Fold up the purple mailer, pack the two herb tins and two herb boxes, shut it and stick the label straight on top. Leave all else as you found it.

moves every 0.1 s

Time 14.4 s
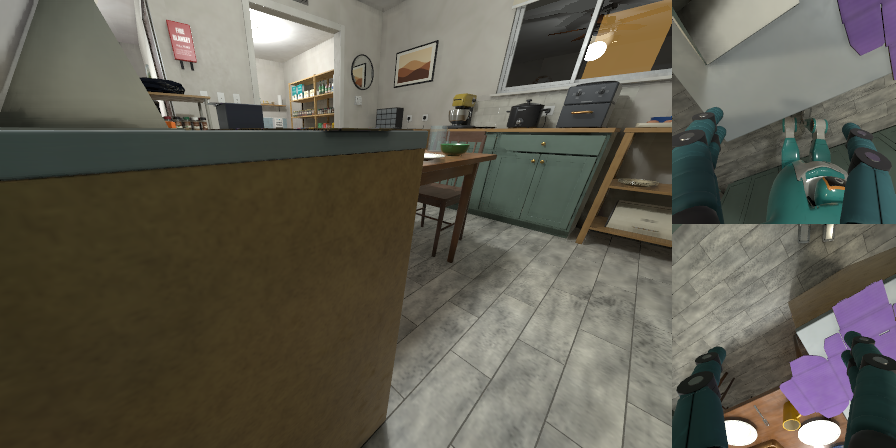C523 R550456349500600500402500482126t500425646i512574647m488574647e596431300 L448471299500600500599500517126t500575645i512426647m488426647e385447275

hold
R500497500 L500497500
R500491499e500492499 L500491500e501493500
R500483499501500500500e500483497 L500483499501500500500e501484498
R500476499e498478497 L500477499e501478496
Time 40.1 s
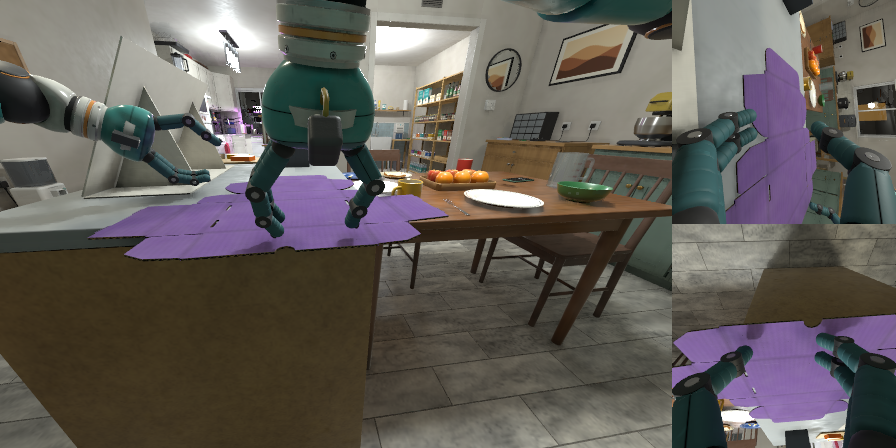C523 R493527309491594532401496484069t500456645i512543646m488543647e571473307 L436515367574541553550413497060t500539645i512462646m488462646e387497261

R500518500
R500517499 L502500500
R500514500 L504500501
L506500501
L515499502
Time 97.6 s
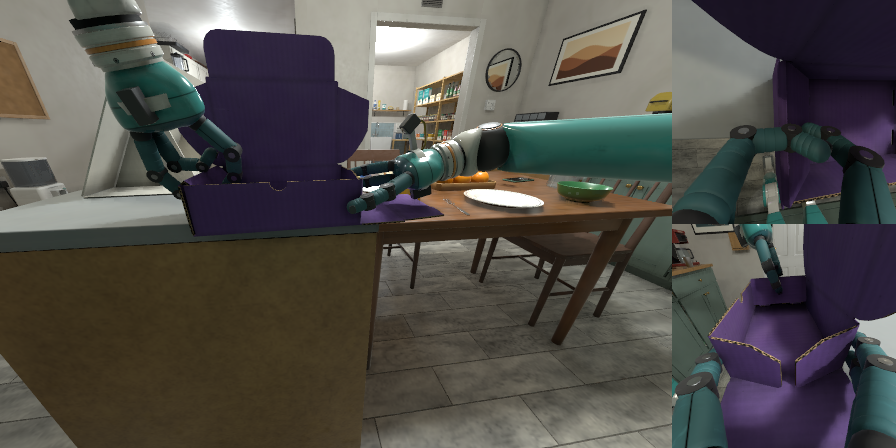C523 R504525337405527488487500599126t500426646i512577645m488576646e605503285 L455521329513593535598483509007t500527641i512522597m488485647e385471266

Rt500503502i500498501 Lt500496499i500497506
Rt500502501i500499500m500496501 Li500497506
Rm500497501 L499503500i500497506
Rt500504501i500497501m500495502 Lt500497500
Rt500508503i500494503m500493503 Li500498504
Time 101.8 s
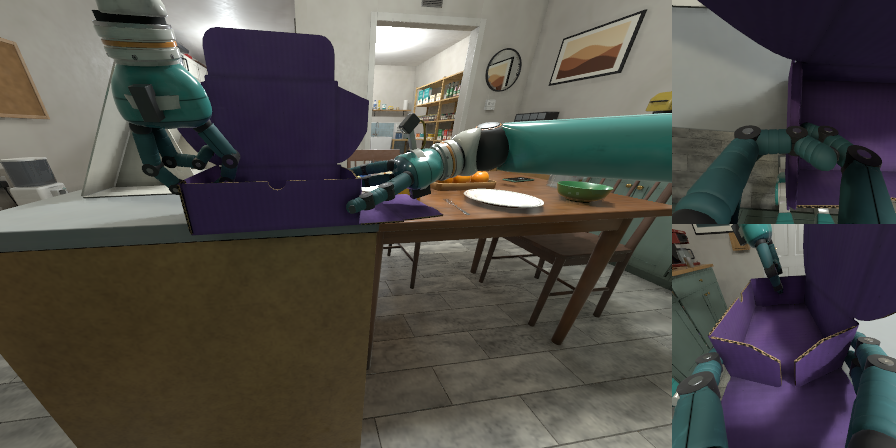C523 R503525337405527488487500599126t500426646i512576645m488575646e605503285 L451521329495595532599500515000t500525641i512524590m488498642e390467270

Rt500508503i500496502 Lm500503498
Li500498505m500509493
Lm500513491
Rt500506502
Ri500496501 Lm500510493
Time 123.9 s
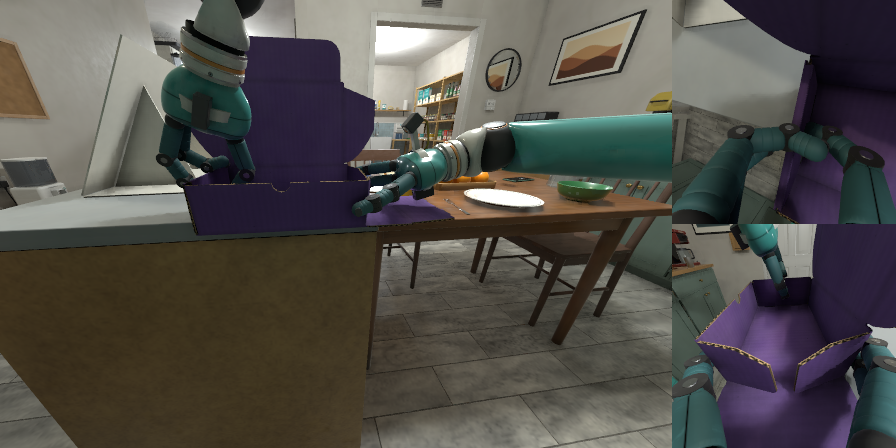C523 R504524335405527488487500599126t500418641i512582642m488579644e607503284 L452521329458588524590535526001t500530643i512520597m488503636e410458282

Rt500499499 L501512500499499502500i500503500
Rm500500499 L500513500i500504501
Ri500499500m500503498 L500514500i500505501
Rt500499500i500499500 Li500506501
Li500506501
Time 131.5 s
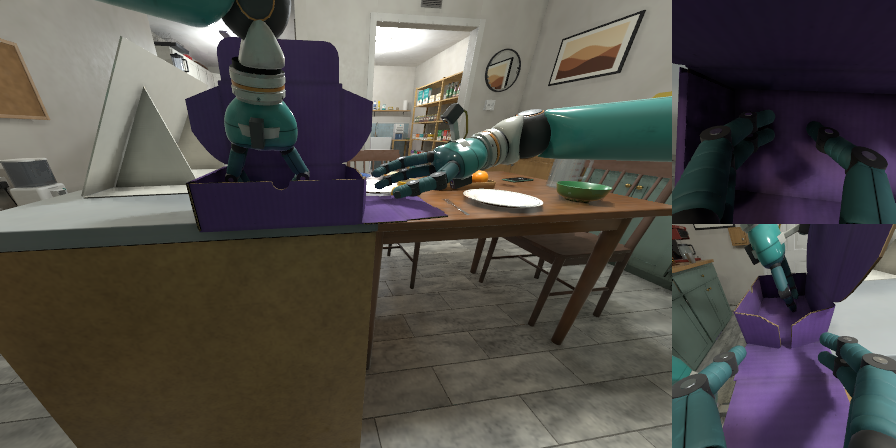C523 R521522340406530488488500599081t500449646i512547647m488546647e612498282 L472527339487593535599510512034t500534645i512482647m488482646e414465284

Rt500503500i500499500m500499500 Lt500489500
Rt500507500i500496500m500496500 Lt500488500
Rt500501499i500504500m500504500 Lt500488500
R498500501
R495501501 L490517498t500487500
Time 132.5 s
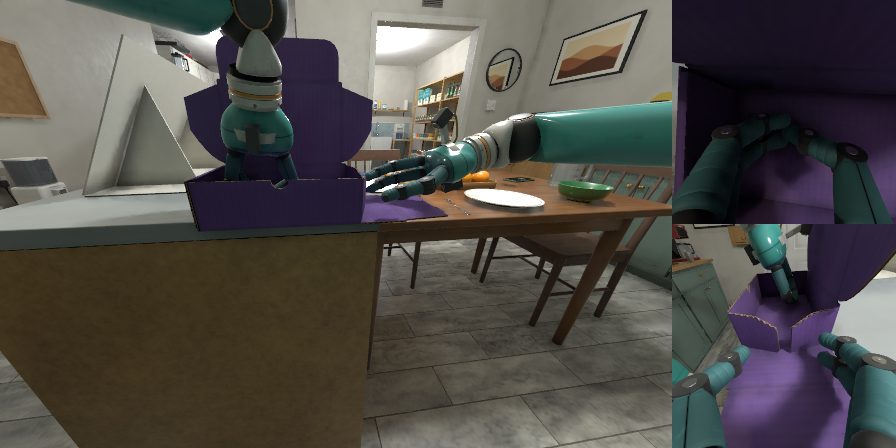C523 R517523339406531488487500599076t500453645i512546647m488546647e611499283 L470529339484593534598513512000t500506636i512499639m488499637e414465284

R489501499 Lt500516509i500483507m500486508
R486501499 Lt500513508m500482509
R481500499 Lt500513507m500478510
R477500498 Lt500513507i500493502m500476511
R474501497 Lt500514507m500474511
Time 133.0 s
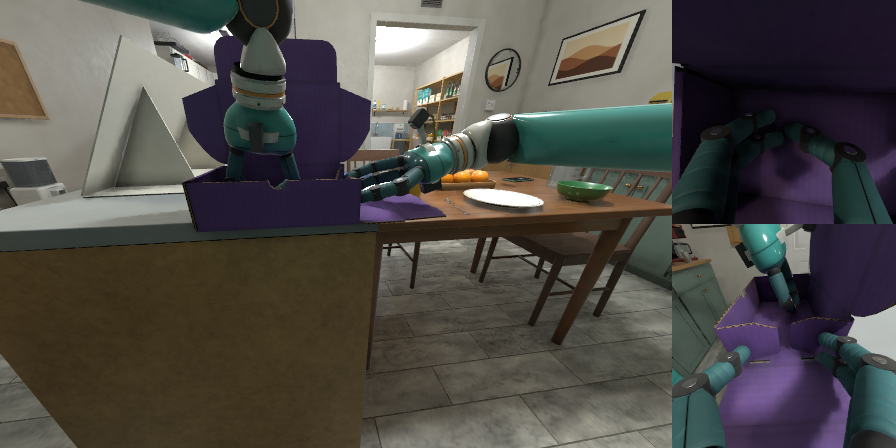C523 R508524338406531488488500599076t500453645i512546647m488546647e607501285 L471528339483593534598514512005t500510641i512483647m488493641e414465284

R473501497 Lt500516507m500472510
R474501498e490500508 Lt500516506m500472509
R480501498i500501500 Lt500517506m500471508
R489500500i500502500 Lt500518505m500472507
Lt500518505m500472506
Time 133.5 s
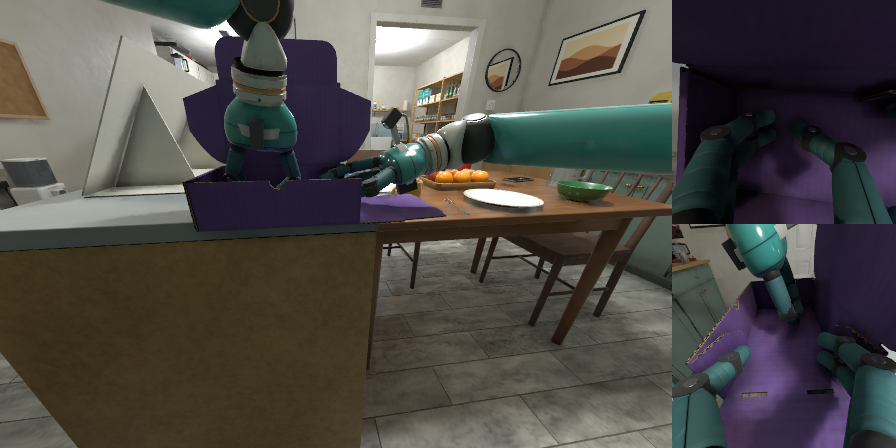C523 R497523337406531488487500599074t500454645i512545647m488546647e603502289 L471527339483593534598514512015t500515644i512482647m488482647e415465285

Rt500498500i500503500 Lt500519504
R499501501 L496515500t500519504
R502501502t500506500i500495500m500494500
R512501503t500512500i500488500m500488500 L497516500t500518504m500484503
R525501505t500512500 L497517500t500518504m500487502
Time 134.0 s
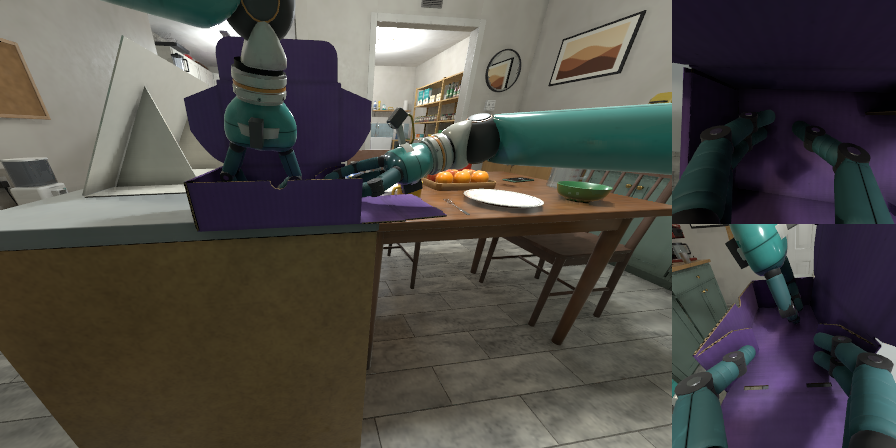C523 R501523337406531488487500599060t500462645i512538647m488539647e604502288 L471527339483592534598514512023t500518645i512482647m488473649e415465285

R536501506t500512500i500488500m500488500 Lm500489502
R541499507t500512500i500488500m500488500 Lm500491502
R541492508t500502500i500497500m500497500e518488490 Lm500493502
R537487506504498499500t500516496i500487497m500487497 Lm500495502
R527488502516492498500t500503500i500496500m500495500 Lm500497502
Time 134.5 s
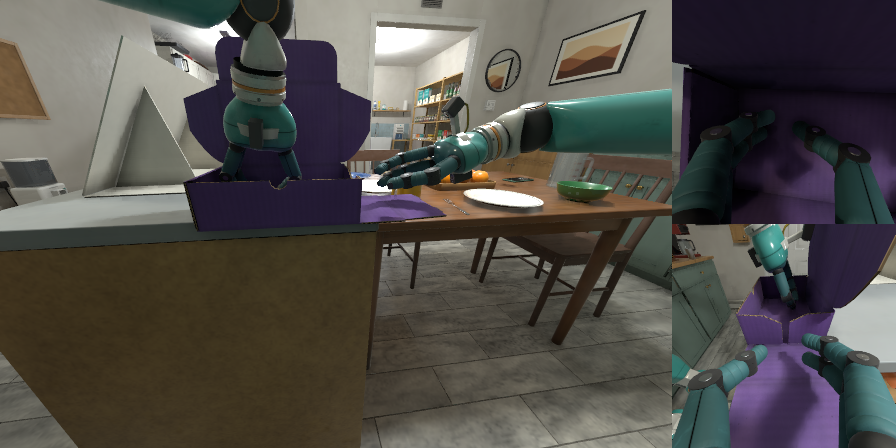C523 R522519340406532488485494599031t500477644i512524646m488525646e613497282 L471527339482592534598514512023t500518644i512482647m488474649e415465285

R518493498525487498500t500511497i500491498m500491498 Lm500498501
R515495497529485497500t500496502i500501501m500501501 Lm500500501
R514495496531485497500m500501501 Lt500516505m500501501
R514494496531485497500t500495502e509490495 Lm500502500
R515494496530485497500e510489494 Lm500504500e501504500
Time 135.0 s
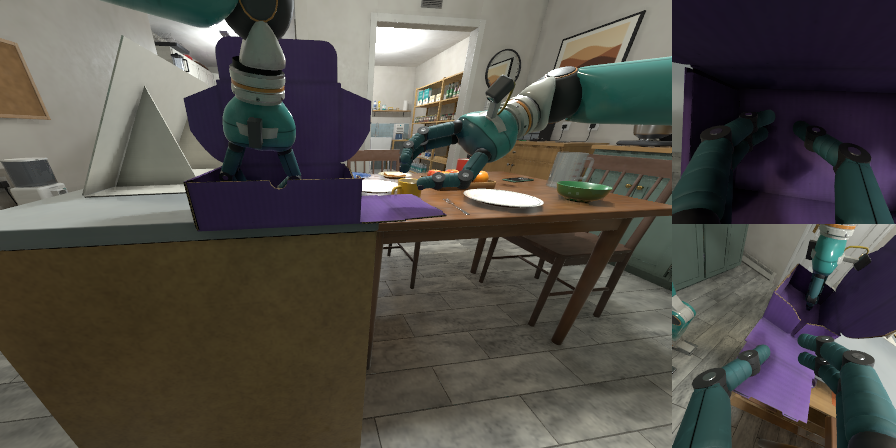C523 R531516336412546485459445572031t500476646i512523646m488523647e617493280 L471527339483592534598514512023t500518645i512482647m488474649e414465285

R515494496530485498500e510491492 Lm500505499
R515495495530485498500 Lm500507499
R515495495530485497500 Lt500515504m500508498
R515495496530486497500 Lm500510498
R515497496529486497500 Lm500511497
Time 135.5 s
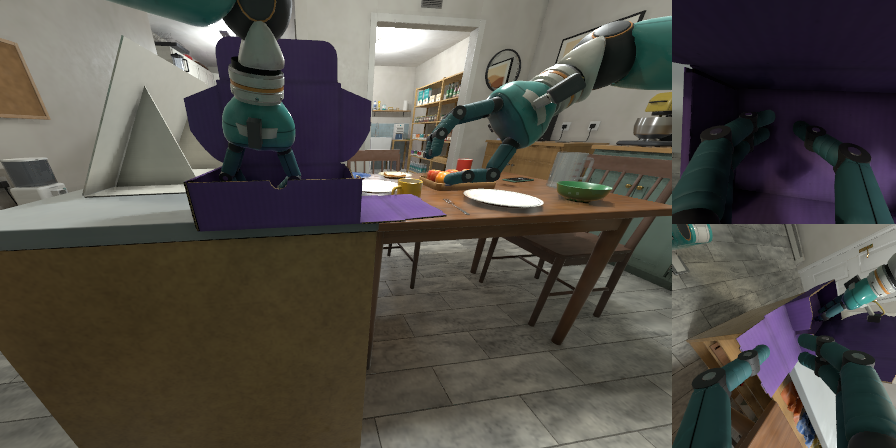C523 R540513333418557492442420517031t500475646i512523646m488523647e623489274 L471527339483592534598513512022t500519645i512482647m488477648e414464285

R514502495528486497500 Lm500511498
R512514495523488498500 Lt500514505m500510498
R509527497517492499500e507507486 Lm500508498
R505541501509496500500e502514491
R499544503
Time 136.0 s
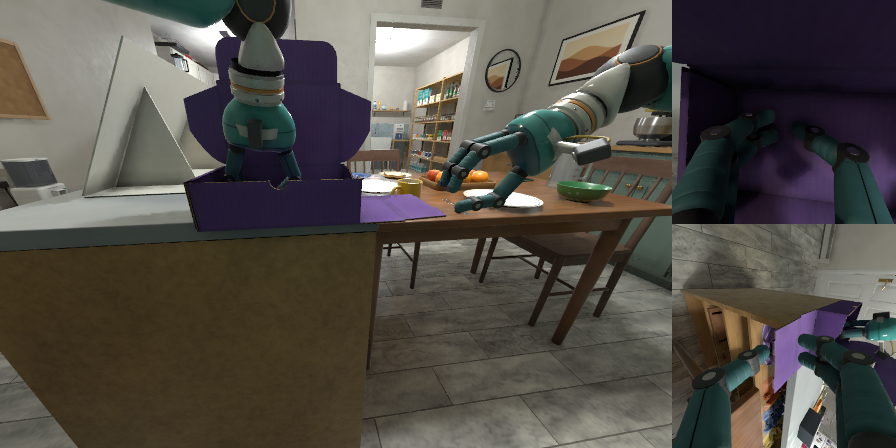C523 R545526331421561499441422481031t500475646i512523646m488523647e627491267 L471527339484593534598512512015t500517644i512482647m488487645e414464285

R488529502 Lm500498500
R479511500 Lm500496501
R476502498 Lm500495501
R480495499500500499500 Lm500496501
R489484501500500498500 Lt500517505m500496501
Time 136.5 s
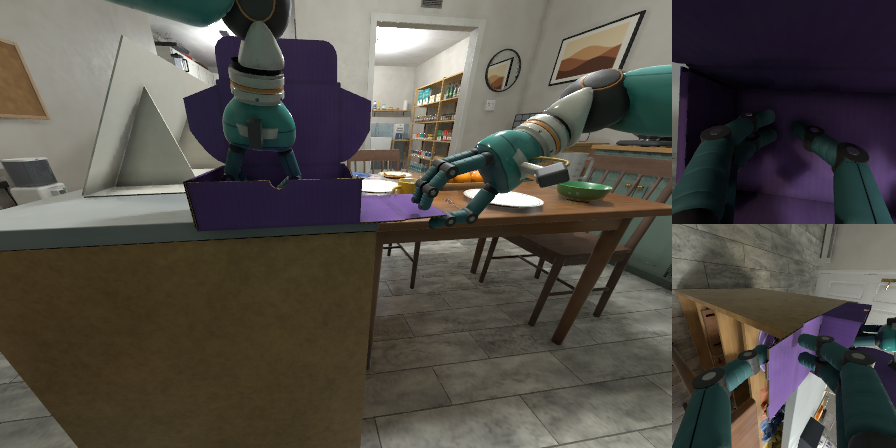C523 R535529330421561499440422481031t500475646i512523646m488523647e624497269 L471527339484593534599512512016t500516644i512482647m488484646e414464285

R496475502 Lm500496501
R495469503500501498500
R490466505500501497500 Lm500496502
R484466506500500496500
R478467505500500496500e488483520
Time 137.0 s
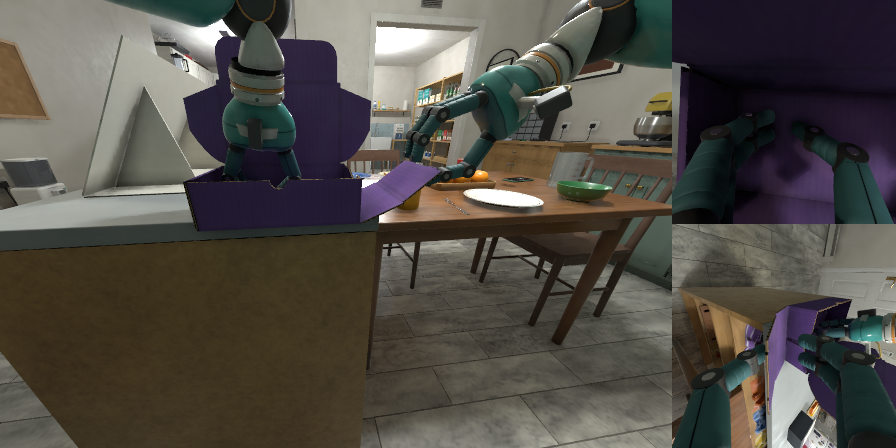C523 R529511331425566500435426481032t500474646i512523646m488523647e622489275 L471527339484593534598513512017t500517644i512482647m488483646e414464285

R472470504500501497500t500502499e485485522 Lt500518505
R469475503500501497500e482489523
R467481500500500497500
R467485499501500498500 Lm500496502
R467491498
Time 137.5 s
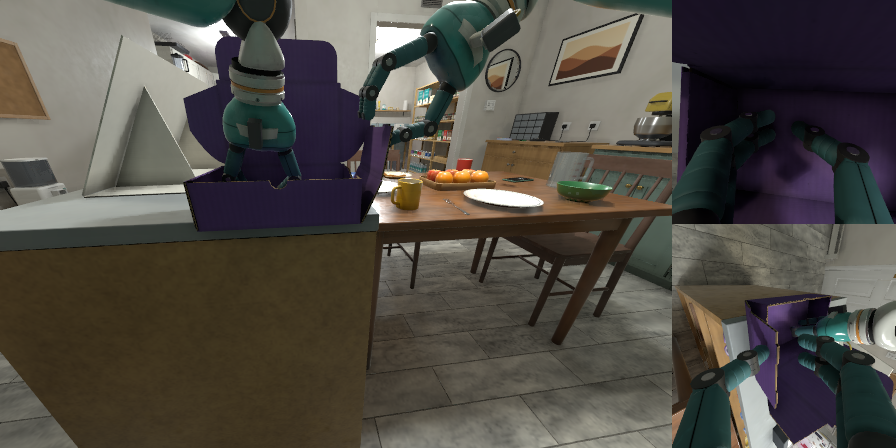C523 R514500331428570501431430481031t500475645i512523646m488523647e612483288 L471527339484593534598513512017t500517644i512482647m488483646e414464285

R477491500t500502500
R502481506499500501500 Lm500495502
R524476512501500501500
R530486517506500499500
R528498520510501498500 Lm500494502
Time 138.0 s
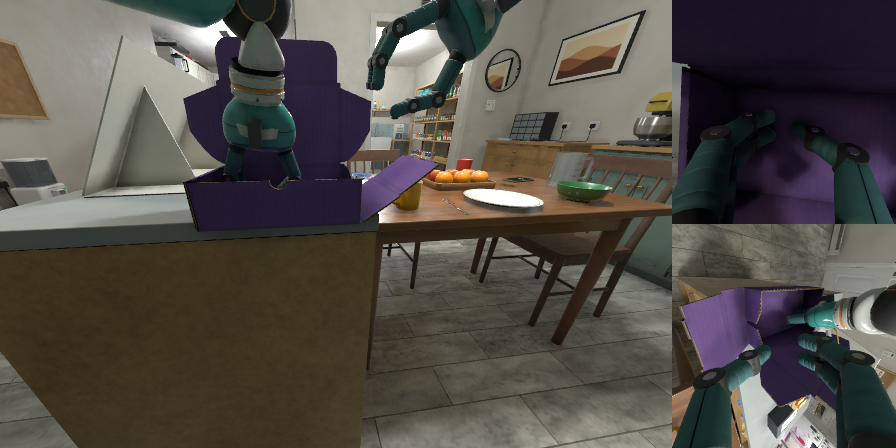C523 R518491335429570505431431477030t500477645i512523646m488523647e612479289 L471527339484593534598513512017t500517644i512482647m488483646e414464285

R527501522513501498500t500499500
R530506521512501498500e516495485 Lt500518505
R536516515e519498480
R541527510501500499500 Lm500493502
R540535507
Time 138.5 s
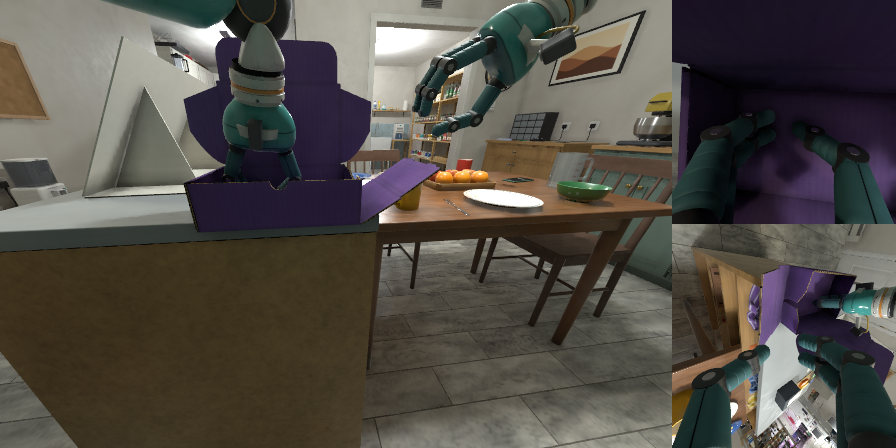C523 R538499343430570515429437469031t500476645i512523646m488523647e621479279 L471527339484593534598513512017t500517644i512482647m488483646e414464285

R534541506
R525545506 Lm500493502
R516543504 Lm500493502
R507525503
R502508502
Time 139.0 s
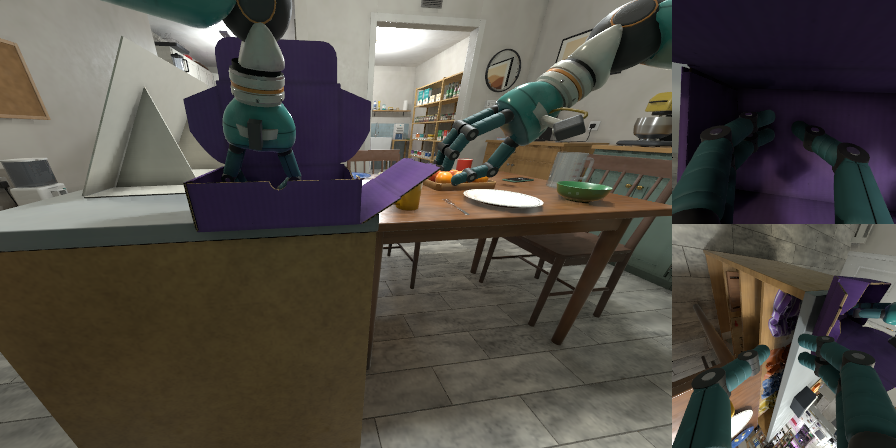C523 R548517344430570515429436469031t500476645i512523646m488523647e625486271 L471527339484593534598513512018t500517644i512482647m488482647e414464285

hold
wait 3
R499501503 Lt500519505
R499501504
Lm500495502
hold
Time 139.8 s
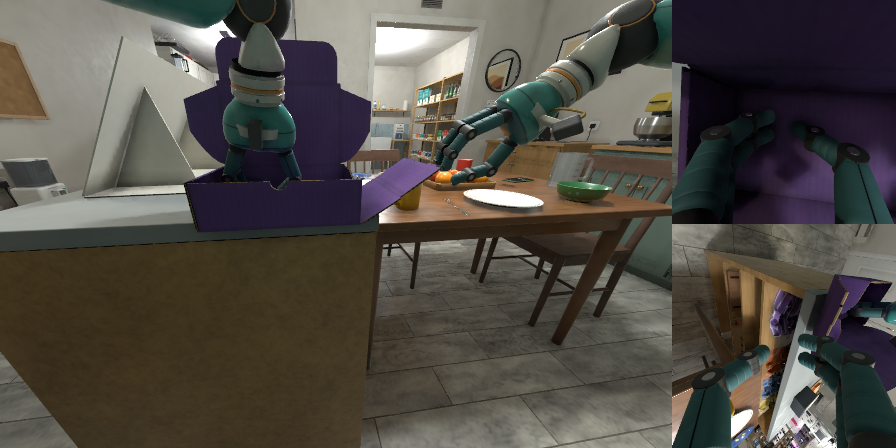C523 R548517345431570515429437469031t500476645i512523646m488523647e625486272 L471527339484593534598513512018t500517644i512482647m488481647e414464285

hold
R486511501
R473516500e492508509
R470501499
R471481499
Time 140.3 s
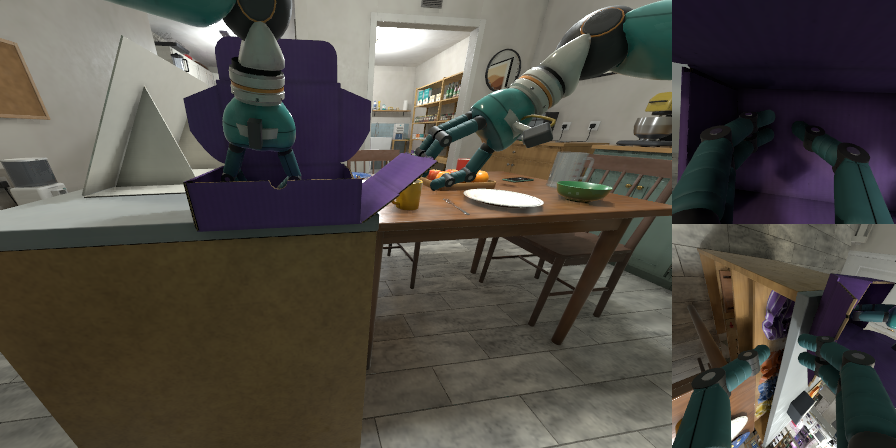C523 R537518344431570515429437469031t500476645i512523646m488523647e623488275 L471527339484593534598513512018t500517644i512482647m488481647e414464285

R467476497
R464479497 Lm500496502
R460485497
R458489496
R467494497500500498500
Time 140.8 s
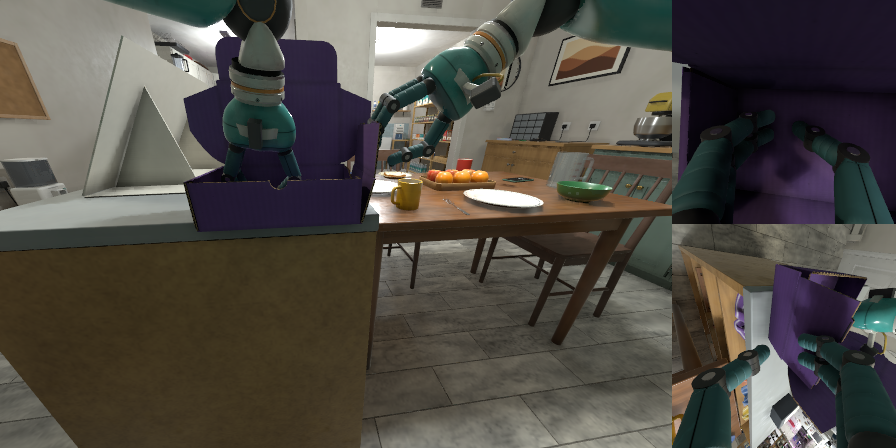C523 R517508341431571515429437469030t500476645i512523646m488523647e614487285 L471527339484593534598513512018t500517644i512482647m488482647e414464285

R478498499501501497500
R481501500501502496500
R480503499501502495500
R480507498500502493500 Lm500496501
R481511498500503490500
